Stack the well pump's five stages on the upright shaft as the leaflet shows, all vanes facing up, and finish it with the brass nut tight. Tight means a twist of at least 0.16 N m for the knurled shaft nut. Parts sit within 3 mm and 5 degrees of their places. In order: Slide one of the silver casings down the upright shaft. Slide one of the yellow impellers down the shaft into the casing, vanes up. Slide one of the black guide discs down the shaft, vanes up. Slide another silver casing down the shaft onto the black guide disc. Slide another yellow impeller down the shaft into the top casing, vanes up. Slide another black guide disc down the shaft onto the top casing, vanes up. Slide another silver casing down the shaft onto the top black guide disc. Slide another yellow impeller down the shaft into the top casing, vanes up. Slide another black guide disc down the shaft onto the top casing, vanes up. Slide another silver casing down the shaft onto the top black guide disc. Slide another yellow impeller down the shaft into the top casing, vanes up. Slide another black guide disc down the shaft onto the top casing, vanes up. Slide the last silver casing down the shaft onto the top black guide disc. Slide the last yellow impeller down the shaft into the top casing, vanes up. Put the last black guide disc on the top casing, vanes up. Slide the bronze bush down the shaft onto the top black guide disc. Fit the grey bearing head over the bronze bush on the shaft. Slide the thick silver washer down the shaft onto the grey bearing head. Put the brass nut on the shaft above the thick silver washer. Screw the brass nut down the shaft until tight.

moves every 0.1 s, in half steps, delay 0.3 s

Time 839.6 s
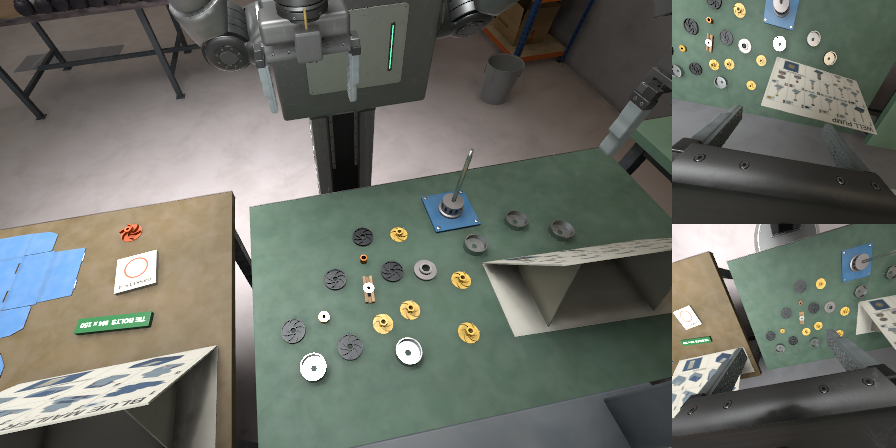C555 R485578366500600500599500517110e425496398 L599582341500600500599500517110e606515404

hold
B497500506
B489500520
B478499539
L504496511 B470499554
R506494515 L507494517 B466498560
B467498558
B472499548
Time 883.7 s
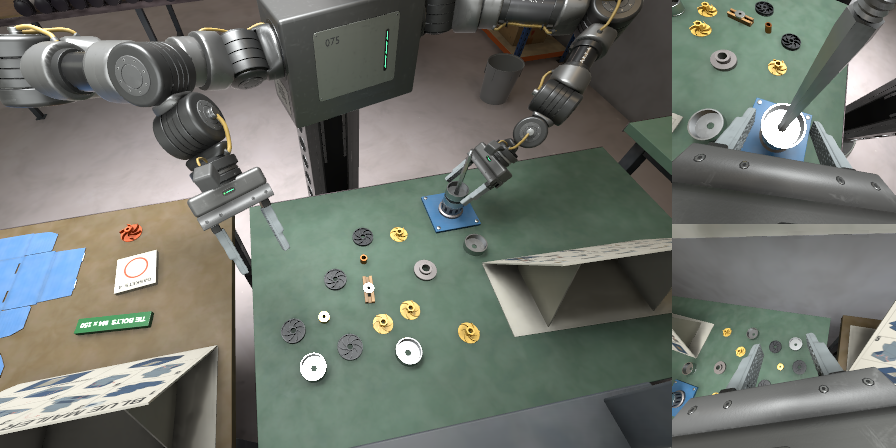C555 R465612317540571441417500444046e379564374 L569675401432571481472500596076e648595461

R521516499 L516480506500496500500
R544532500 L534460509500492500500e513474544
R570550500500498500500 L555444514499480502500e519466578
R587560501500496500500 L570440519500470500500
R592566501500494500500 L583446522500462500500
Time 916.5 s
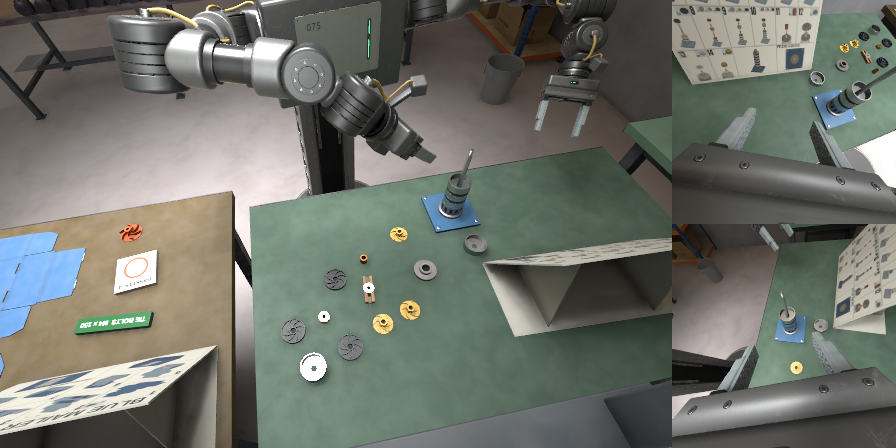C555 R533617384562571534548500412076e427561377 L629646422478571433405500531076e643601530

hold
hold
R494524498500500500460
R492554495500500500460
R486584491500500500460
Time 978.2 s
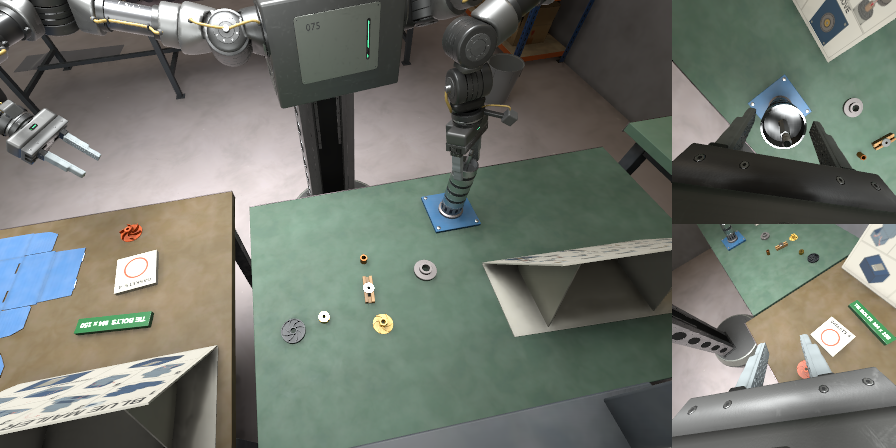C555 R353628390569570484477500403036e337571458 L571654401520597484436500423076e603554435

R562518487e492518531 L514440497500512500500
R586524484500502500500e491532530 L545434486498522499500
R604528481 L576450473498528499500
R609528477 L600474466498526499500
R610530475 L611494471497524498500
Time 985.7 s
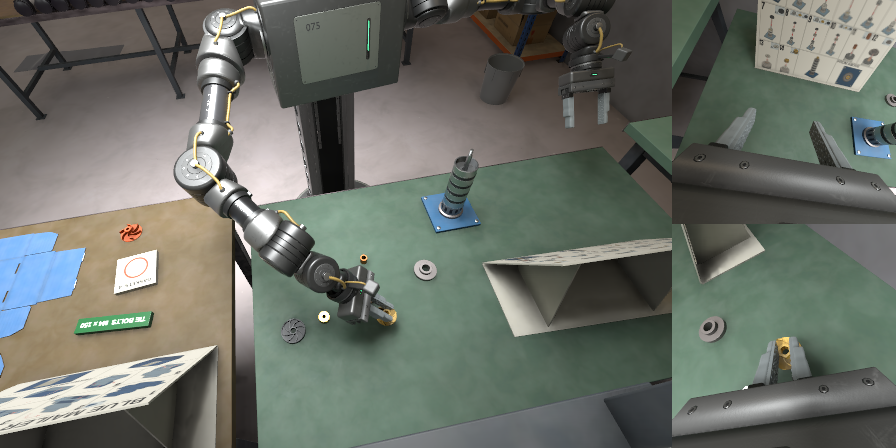C555 R520680324570570489485500401016e426619372 L651646428509571430401501488076e640611536

R555436582500474500500
R553438581500474500500
R553438581500474500500
R555438582501474498500
R554440584501474498500
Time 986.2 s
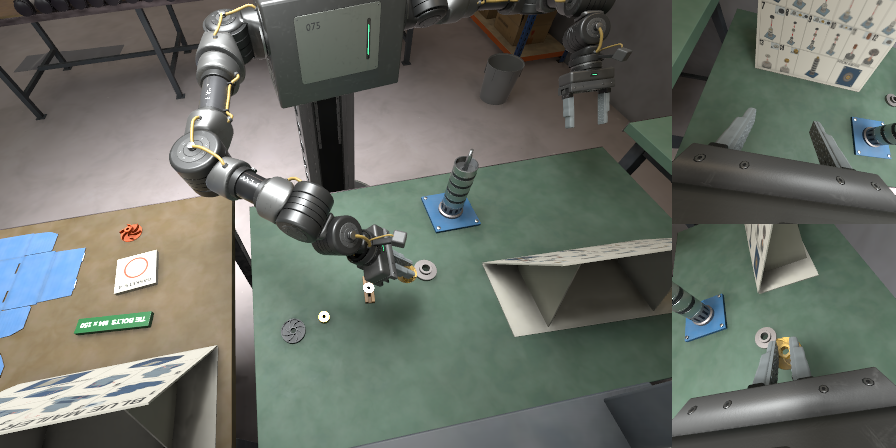C555 R533663343570571507510499400016e431609370 L651646428509571430401500488076e640611536

R555438582500474500500
R554438584500474500500
R553438581500476500500
R551440580502476501500
R553440581502476501500
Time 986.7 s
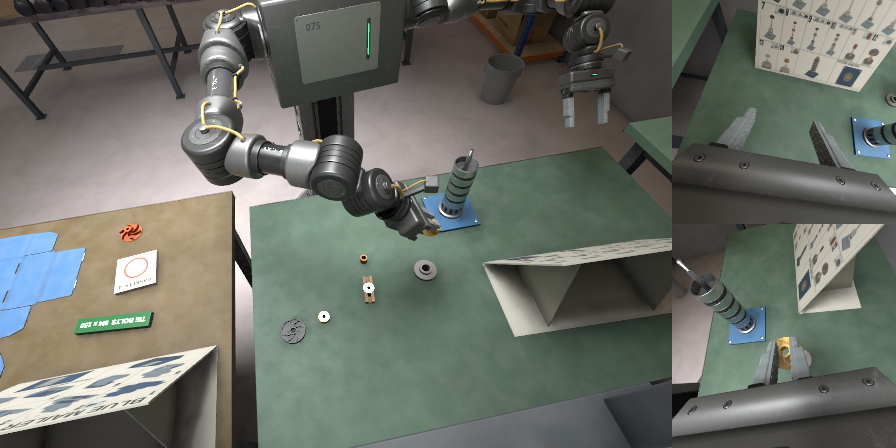C555 R546648363567571522532499405016e443600371 L651646428509571430401501488076e640611536

R555444582500478500500
R555446585500478500500
R555456585500476500500
R556472587500476500500
R549496576501480498500
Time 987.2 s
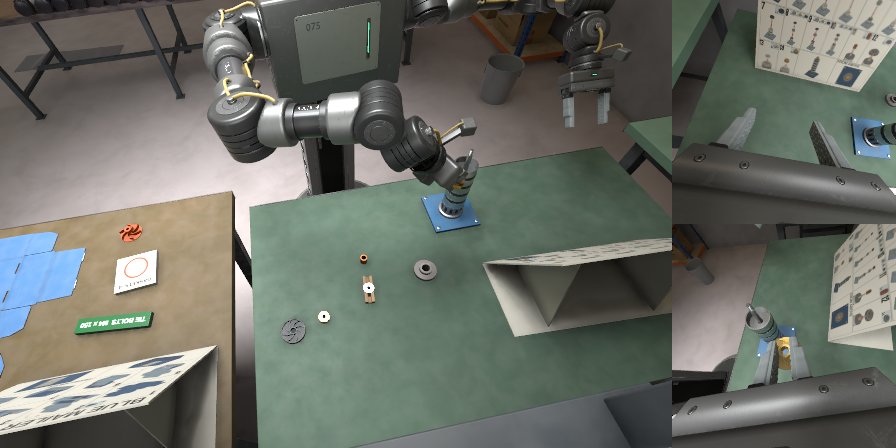C555 R560633384561571535550500413016e458589375 L651646428509571430401501488076e640611536

R535520553501486498500
R517526525501492498500
R505516510
R499504502
hold
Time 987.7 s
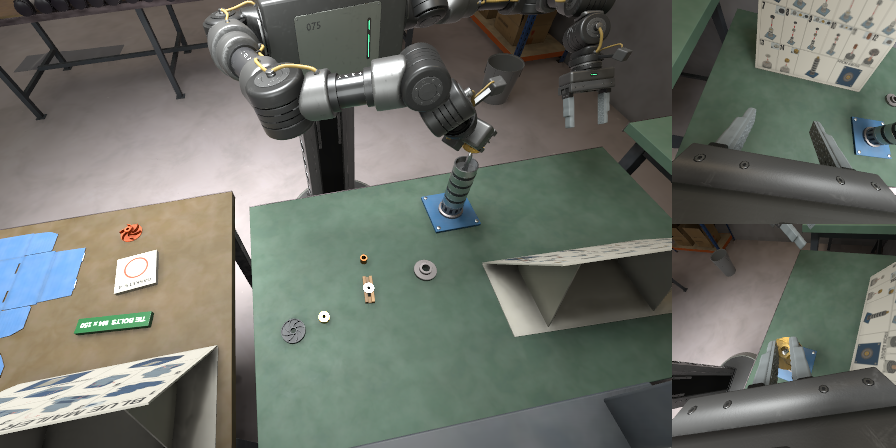C555 R571631402554571545564500423016e472588381 L651646428509571430401500488076e640611536

hold
R502504504
R503510507
R502518508
R501522503
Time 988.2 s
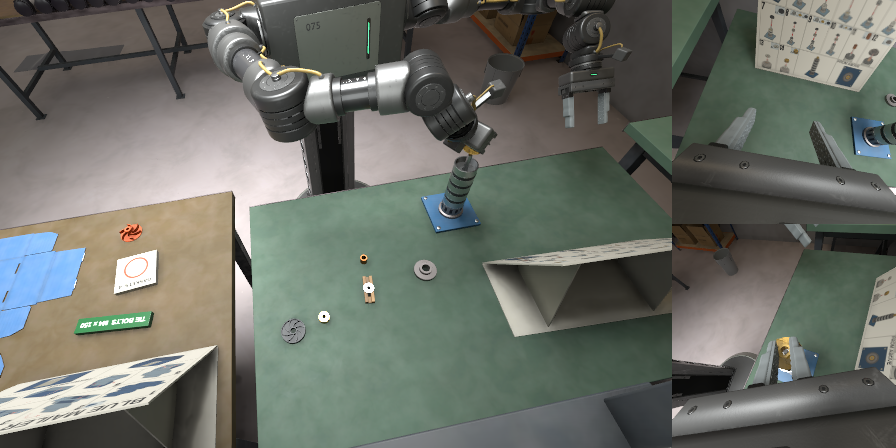C555 R572632402554570546564500423016e472588381 L651646428509571430401500488076e640611536

R500524500
R498522499
R498518499
R500512500
R500508500
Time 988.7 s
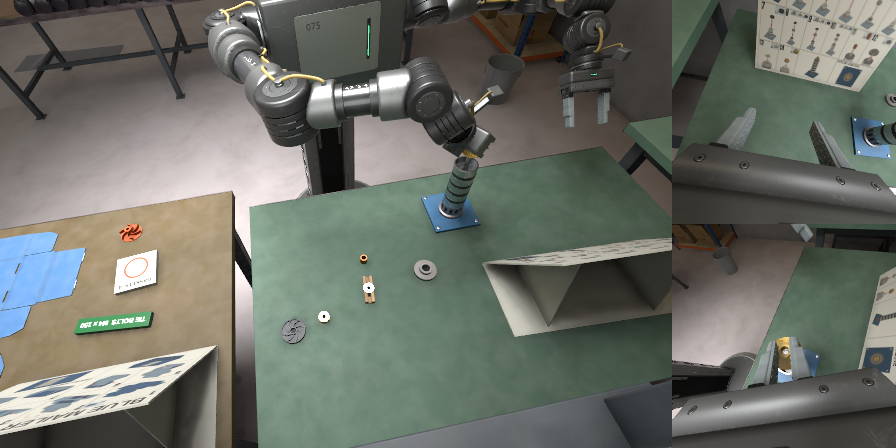C555 R572637403554570546564500423016e472592380 L651646428509571430401500488076e640611536

R500508500
hold
hold
hold
R499514502
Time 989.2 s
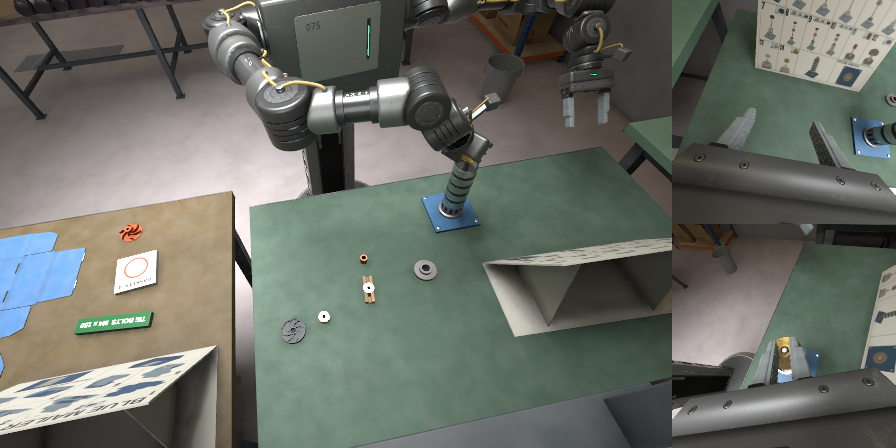C555 R572640403554570546564500423016e472593380 L651646428509571430401500488076e640611536

R499530502
R500542500
R500544500500500500500
R500538500
R500534500
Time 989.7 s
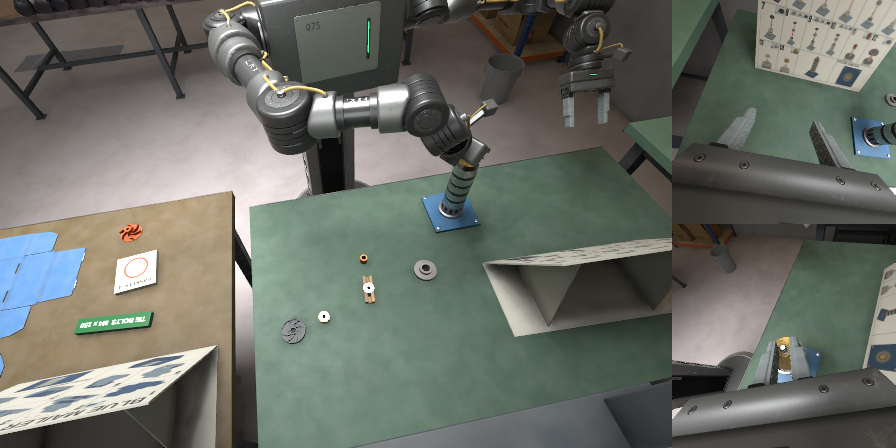C555 R572645403554570546564500423016e472596380 L651646428509571430401500488076e640611536

R500532500
L505504496499500502500
hold
hold
hold
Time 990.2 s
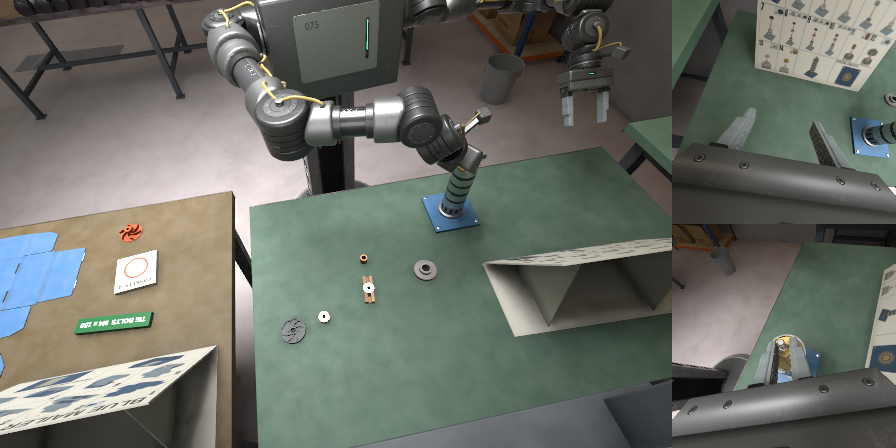C555 R572647403557568546564498423016e471599380 L650645428509571430401500488076e640611536

R500524500
R500514500
R500480500
R500476500
R500484500
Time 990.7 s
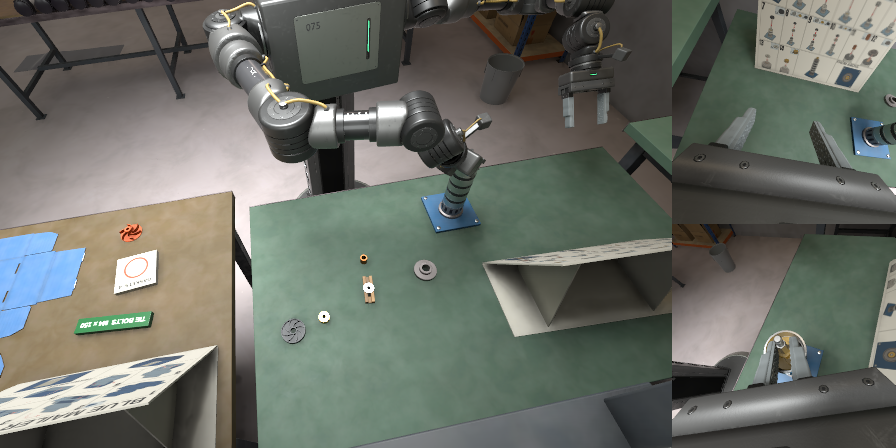C555 R572650403554571546564501424016e472599380 L651646428509571430401500488076e640611536

R500494500
hold
hold
hold
R500502500
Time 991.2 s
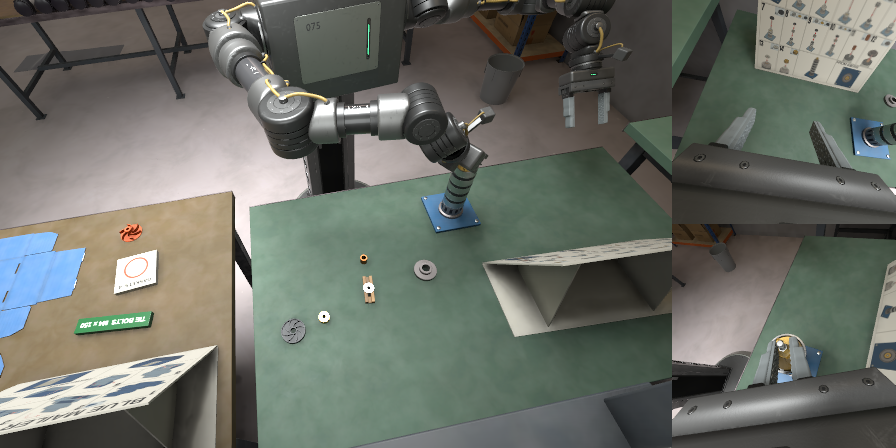C555 R572647403554571546564500423016e472598380 L651646428509570430401500488076e640611536

R500504500
R500506500
R500506500 L500500500
R500506500
R500506500
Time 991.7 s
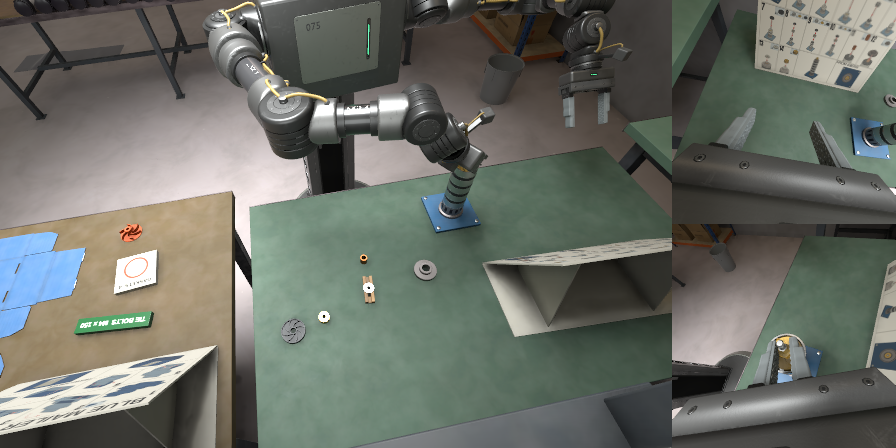C555 R572647403554571546564500423016e472598380 L651646428509570430401500488076e640611536

hold
hold
hold
R500502500
R500506500
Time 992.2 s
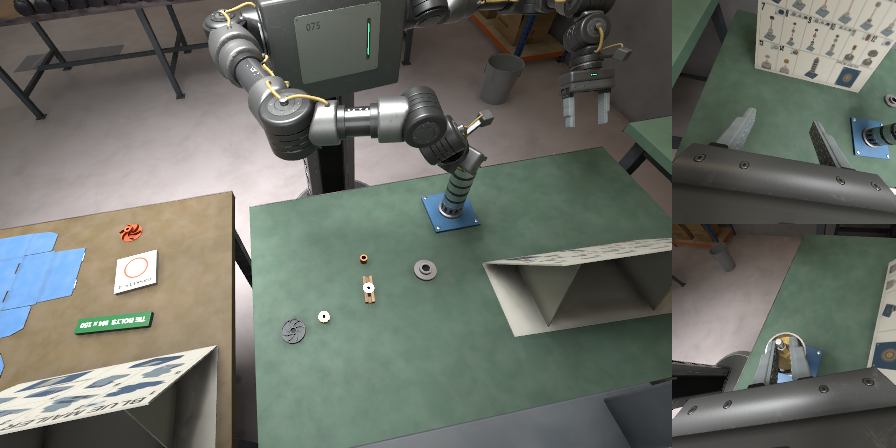C555 R572649403554571545564500423016e472599380 L651646428509570430401500488076e640611536

R500510500
R500510500
R500508500
hold
R500502500
hold
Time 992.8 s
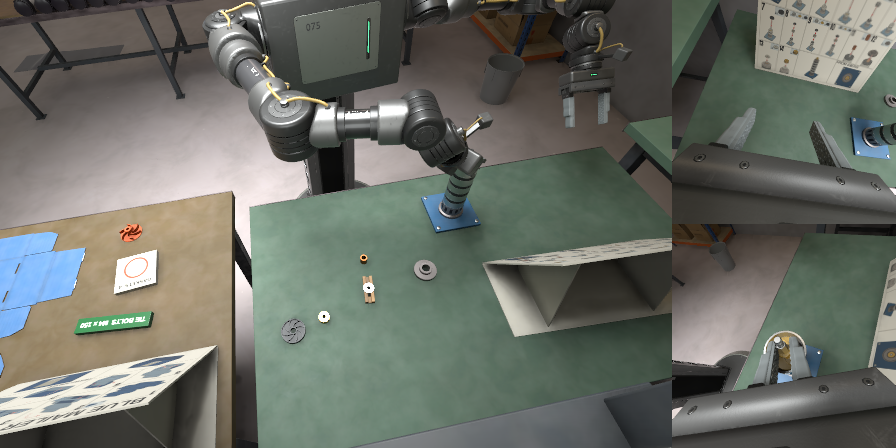C555 R572650403554571545564500423016e472600380 L651646428509570430401500488076e640611536

hold
R500500500500500500510
R500500500500500500507
hold
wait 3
R492490495500504500500
